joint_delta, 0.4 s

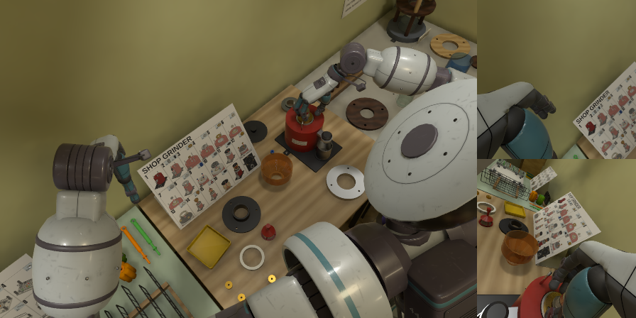R joints 80 58 -55 112 93 -65 -31, 640 -178 203, 2 4 -100, 25 97 4, 32, tips 21 33 153, 34 83 155, 9 87 155. L joints 33 83 33 124 86 -95 30, 514 479 511, 0 0 -100, -100 0 0, 119, tips 21 14 152, 30 -130 154, 6 -130 154. Torso joints 447. Base. Camera -4 361 1208, 51 -18 -85, -45 -89 -9

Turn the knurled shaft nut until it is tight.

R532449486432498484485497t500501500i499499500m500496500 L502496505503499494500500 B500500500
